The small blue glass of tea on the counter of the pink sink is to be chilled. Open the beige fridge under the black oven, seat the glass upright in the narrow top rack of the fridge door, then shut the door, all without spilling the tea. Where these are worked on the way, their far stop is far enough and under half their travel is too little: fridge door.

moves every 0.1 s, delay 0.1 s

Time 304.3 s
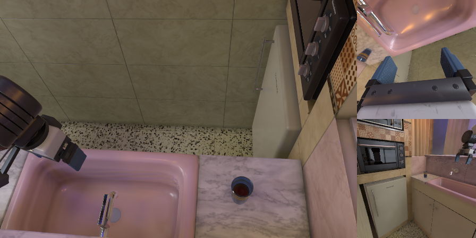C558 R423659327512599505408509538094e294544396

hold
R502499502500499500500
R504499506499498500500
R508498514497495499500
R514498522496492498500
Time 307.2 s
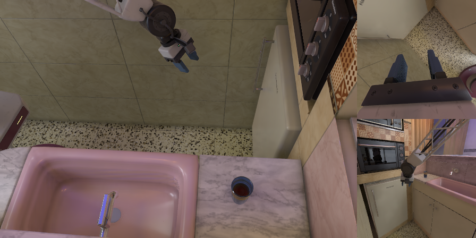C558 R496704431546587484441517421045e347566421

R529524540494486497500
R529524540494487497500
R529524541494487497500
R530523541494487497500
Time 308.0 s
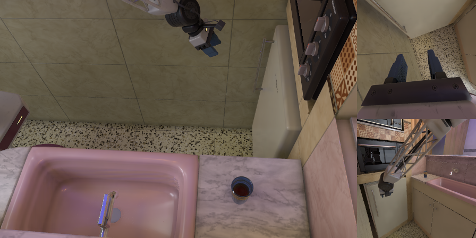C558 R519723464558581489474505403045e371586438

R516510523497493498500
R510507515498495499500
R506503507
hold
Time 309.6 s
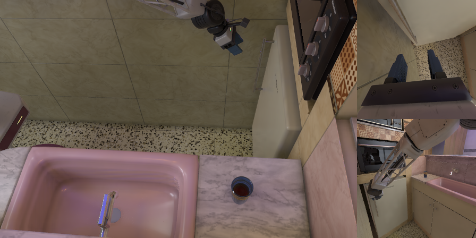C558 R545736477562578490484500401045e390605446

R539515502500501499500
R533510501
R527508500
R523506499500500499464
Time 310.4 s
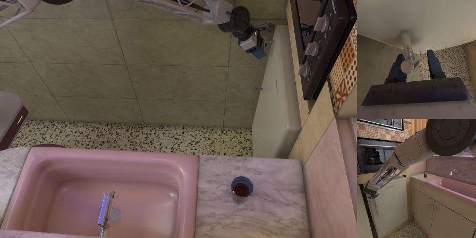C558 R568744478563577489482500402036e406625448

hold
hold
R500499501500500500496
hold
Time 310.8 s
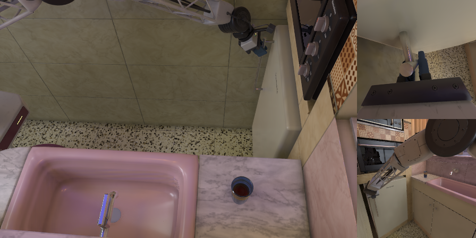C558 R568744477563577489482500402012e407625448

hold
R497499500
R493499500
R489499500
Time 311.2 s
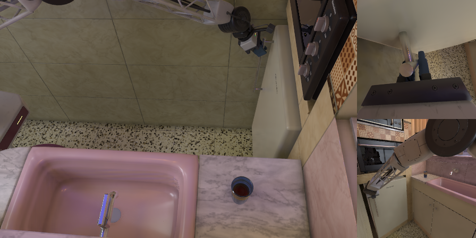C558 R567744477563577488481500402012e406625448

R483499499
R476499499
R471499498
R467499496
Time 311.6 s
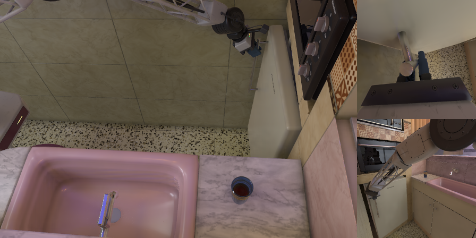C558 R560744477563577489483500401012e403621448

R462499494
R456499490
R451499487e471473494
R449499483e469474492
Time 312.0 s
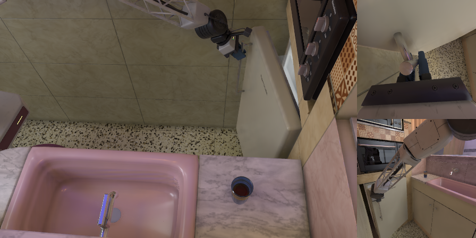C558 R544744474564577490484500401012e394612446

R450499481e468477490
R451499477e467480488
R452499475e466482486
R454499472e466485484
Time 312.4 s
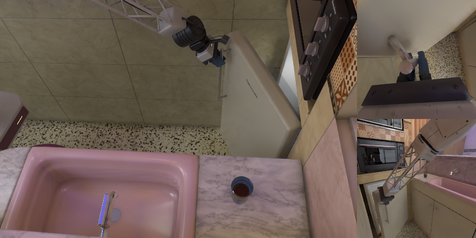C558 R523744465563577490484500401012e380602441

R456499469e466486483
R458499466e467488482
R461499465e468490482
R466499466e472492483
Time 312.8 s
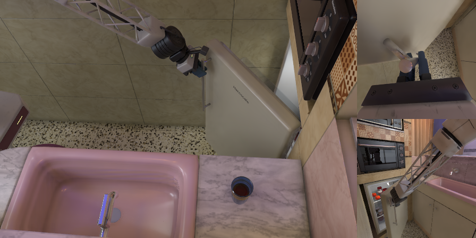C558 R504744453563577490485500401012e366597434

R471499468e475493485
R479499473e481495488
R484499478500502500518e486497490
R490499484500502500500e491498493
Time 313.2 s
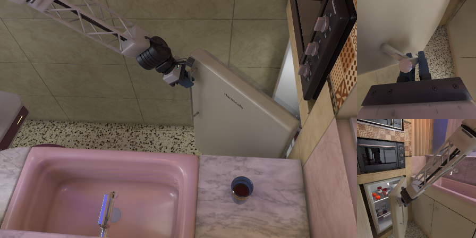C558 R493744441563577490484500401012e354594427

R495499489e496499496
Re499499498
hold
R500500500
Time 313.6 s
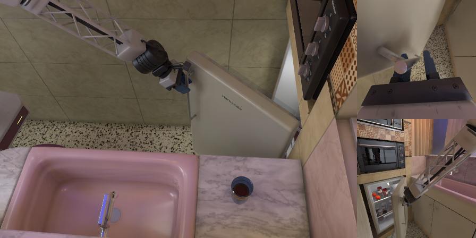C558 R491744437563577489483500402030e351593425

hold
hold
hold
R497500502500501500500
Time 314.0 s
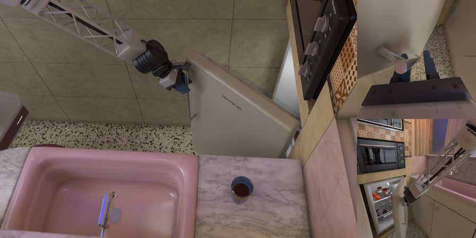C558 R491744437563577488482500402030e351593425

R493499504500503500500
R487497509500505501500
R483495515500506502500
R482493523501507502500
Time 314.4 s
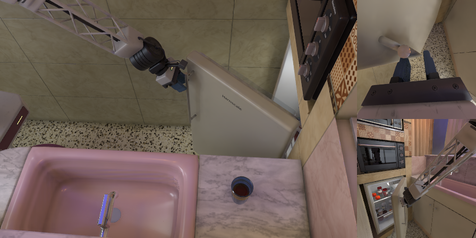C558 R487743440562577485477500403030e350592426

R486491529501508502500e499485516
R495490538500506502500
R505489543500504502500
R515488545501503501500
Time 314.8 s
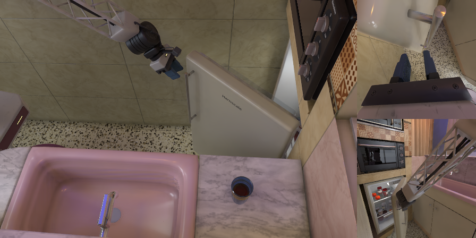C558 R482739453558579480468500405030e349587433

R523487544501502501500
R531487539500502501500
R538487531500502501500
R542487521501502502500
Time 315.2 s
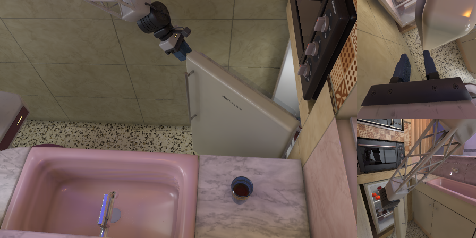C558 R493734471556580478464500407030e355587442

R543487511501502502500
R539488499501502502500
R533488489502503503500
R524488480502503503500
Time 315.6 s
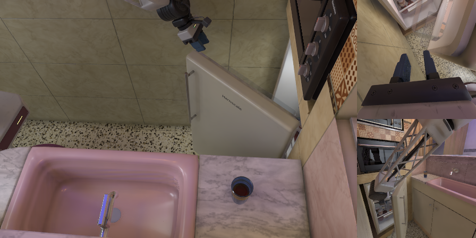C558 R510729474552582478461500408030e366590446

R515490475501503503500
R504492474501503502500
R494495477501503501500
R485498479501504501500
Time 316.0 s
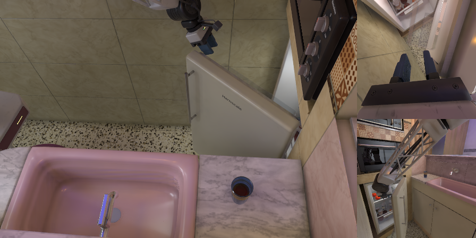C558 R515724465548585477457500410030e370589441

R479500480500505501500
R472500477500507500500
R467500473500509500500
R464500468499511500500
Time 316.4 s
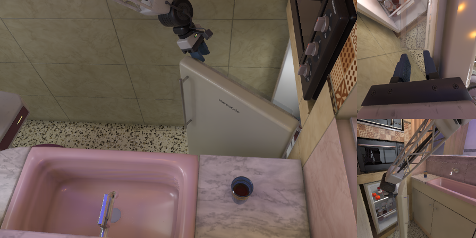C558 R505724455546585474449500414030e365585437

R463500463499512499500
R464500460499513499500e479487486
R465500459498514499500e481488486
R467501456498515498500
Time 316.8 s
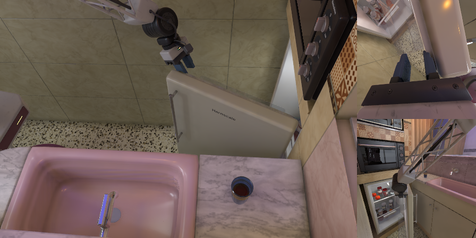C558 R490724439541584465435500424030e355580431

R470501455498515498500
R473501454497515498500
R475501453497515498500
R478501454497514499500
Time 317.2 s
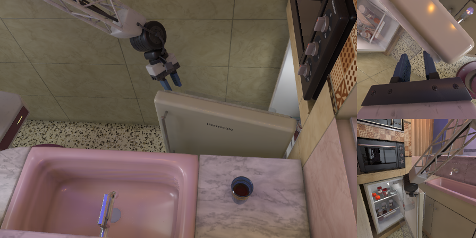C558 R478725419535581454420500440030e348577425

R482500457497513499500
R486501465498510499500
R490500472498508499500
R494499481499505500500
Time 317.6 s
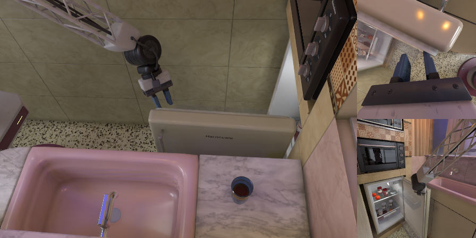C558 R471725402528579446411500454030e345577419

R497500488499503500500
R499500495
hold
hold
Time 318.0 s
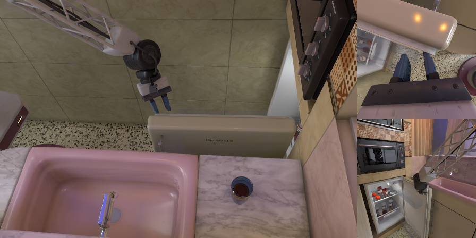C558 R470725398526579444409500458030e345577417

R500496500500501500500
R501490501
R503479502501502500500
R505471502501503501540
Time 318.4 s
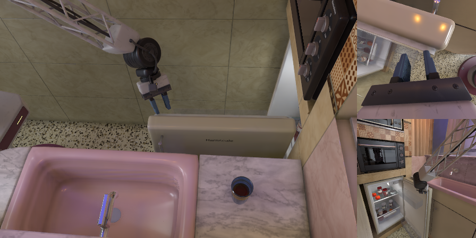C558 R470722398525579444409500459030e344576417

R509466498501503501540
R514469491501503500540
R522476480501503500540
R528486470501503500540
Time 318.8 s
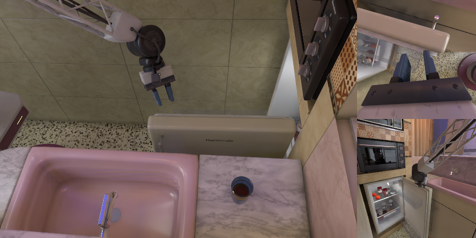C558 R475709396522580444407500463030e341572416

R532492463500503500540
R535493460500503500540
R536494458500503500540
R536495458500503500540
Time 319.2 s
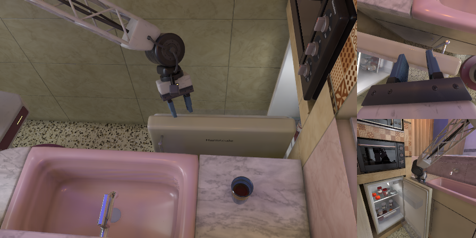C558 R489705380519580444405500468046e350575411

R536496459500502500530
R536494459500502500500
R536495459500503500500
R534495461500503500500
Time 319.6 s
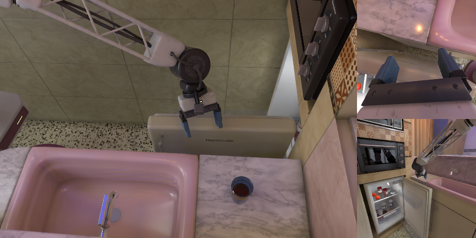C558 R505703363517581443404500471084e362581404

R529496466500502500500
R524496473500501499500
R516498481500501499500
R510499489
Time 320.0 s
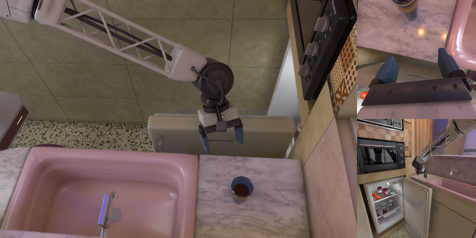C558 R517701350515581443403500474084e372587397

R505499496
R501500499
R500500500
hold
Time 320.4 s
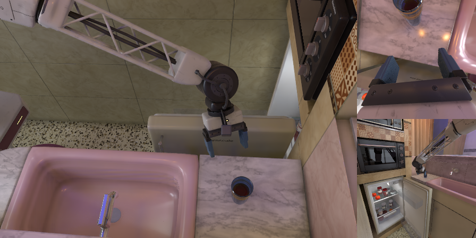C558 R519701348515581443403500475084e374589396

R500500500500500500494
R501500496
R502502491
R504504482499500500500
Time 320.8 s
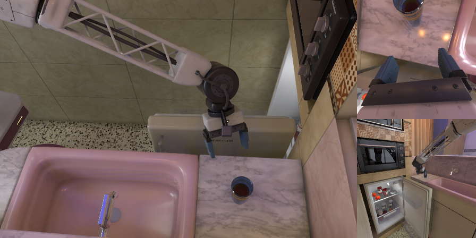C558 R519701347515581443403500475084e374589396

R506506473
R508508464498500500500
R510509460
R509508463498500499500
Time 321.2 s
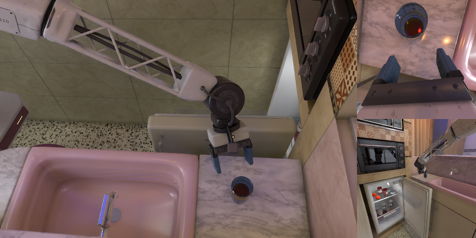C558 R522704335515580442403500474078e377592391

R507505468
R506505474
R505504477500500500472
R504503483
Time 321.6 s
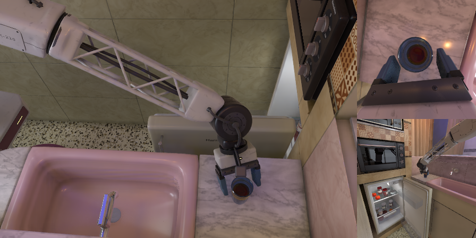C558 R525706323516579441403500475078e381597385

R503501489
R502500494
hold
hold
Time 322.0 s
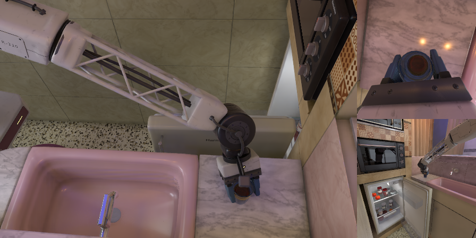C558 R527707318516579441403500475054e383599382

R500500500499500500493
hold
R500500500500500500500
hold
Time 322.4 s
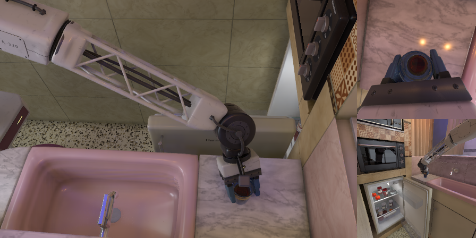C558 R527707318516579440403500475054e383599382

hold
R500496502
R500491503
R500483507
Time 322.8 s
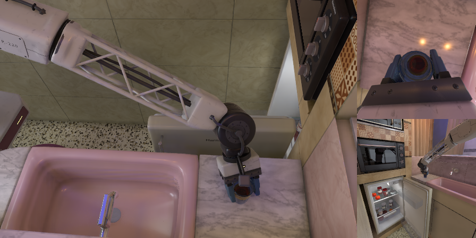C558 R527706318516579440403500475054e383599382

R500479511
R499477520500501500500
R498481529500503500500
R497489540500504500500
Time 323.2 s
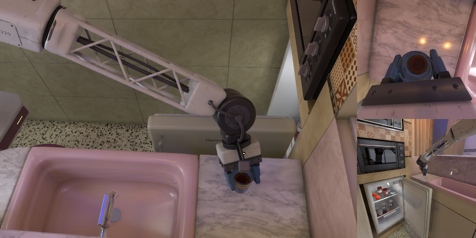C558 R526697324515579440403500476054e380595385

R494496547500504500500
R493498552500504500500
R493499554500505500500
R493500556500506500500
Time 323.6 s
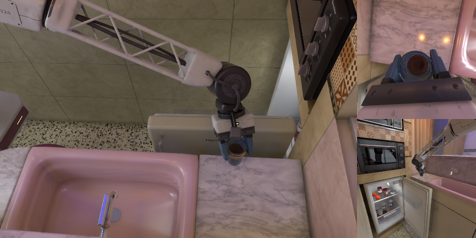C558 R524696344512579439402500482054e377591394

R493500556500505500500
R493500556501505501500
R493500556501505501500
R493500556500505500500
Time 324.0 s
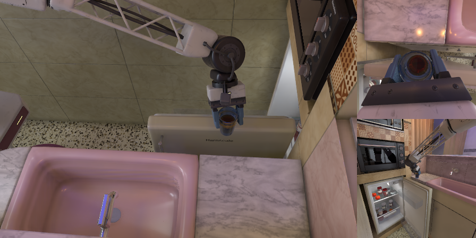C558 R520696368506579439401500489054e376589404

R493501555500505500500
R494506551500505500500
R494512546500505500500e505501520
R495522536500504500500
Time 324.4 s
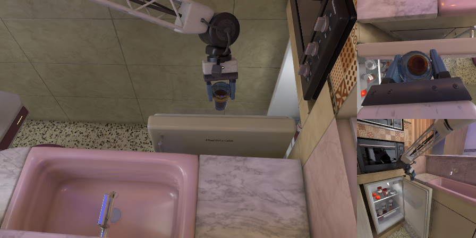C558 R517697391502579438400500497054e375589414

R497530526
R498540514500501500500
R498544506500501500500
R499545500
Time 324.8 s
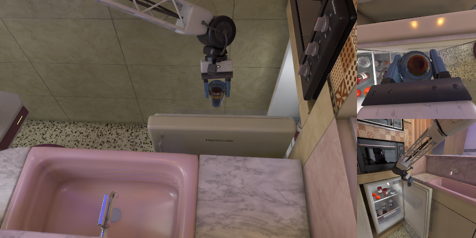C558 R515711400500579438400500500054e379593420

R500543498
R500538497
R499529497
R500520498
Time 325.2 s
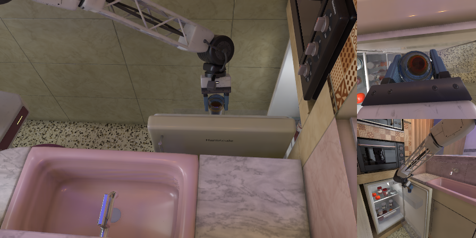C558 R515728399500579438400500500054e385601420

R500512499
R500505500
hold
hold
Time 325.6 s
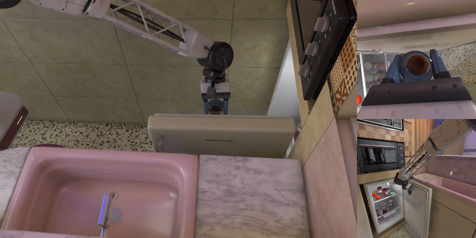C558 R515733399500579438400500500054e387604420

R500499500
hold
R500503500
R500507500
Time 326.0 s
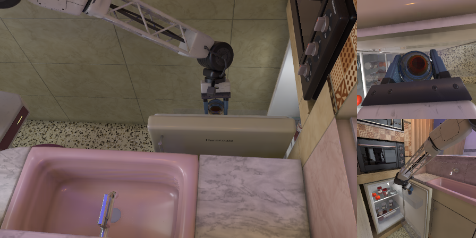C558 R515733399500579438400500500054e387604420

R500515500
R500521500
R499528500
R500530500
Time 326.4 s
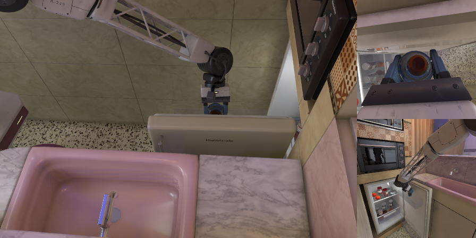C558 R515740399500579438400500500054e389607420

R500527500
R500521500
R500515501
R500510501
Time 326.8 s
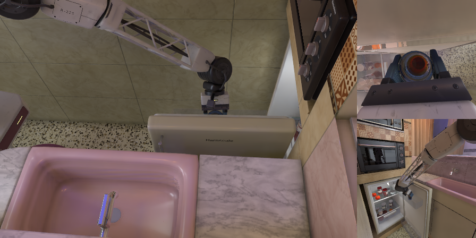C558 R515751399500579438400500500054e393613420

R500505500
R500504500500500500520
R500502500
hold
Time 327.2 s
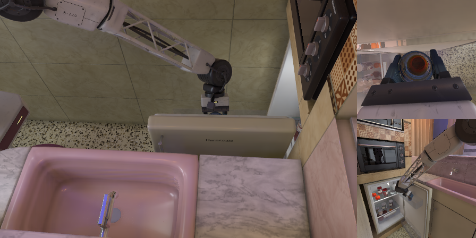C558 R515753399500579438400500500057e394615421

hold
hold
hold
R500495501
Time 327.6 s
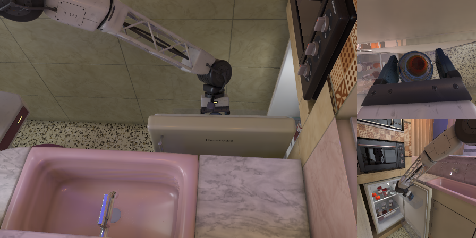C558 R515754399500579438400500500074e394615421

R500489502501499500500
R501479504501498500500
R500470505501497500460
R499461506502493500460
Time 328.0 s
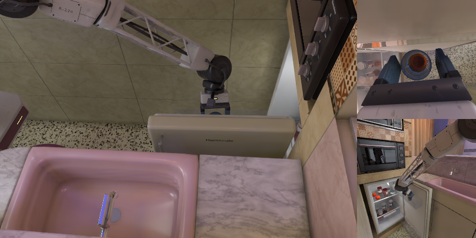C558 R515749400501579439400500499074e392612421

R497455505504489501460
R495456503505485502500
R492460500505483502460
R491464499505482501460
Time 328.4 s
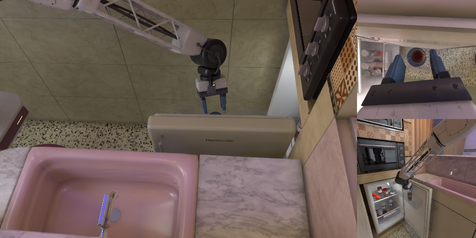C558 R513729402510583444402499480045e382599420

R491466497505481501462
R490470493505481502500
R489474489505481503500
R489479483505481503500
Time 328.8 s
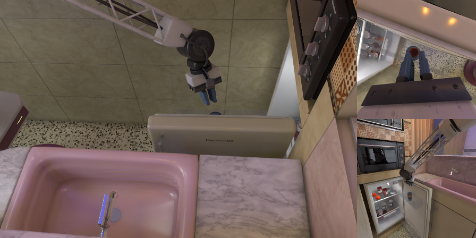C558 R509716399522587455411499454007e370586416

R489483478505482503500
R489489470504482503500
R488495465504481503500
R487499460504481503500
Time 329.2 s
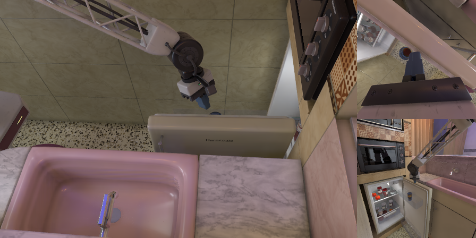C558 R504710389529590468427499432000e361578410

R488500458503481504500
R488503460503483504500
R489505465503484503500
R492513474502487502500
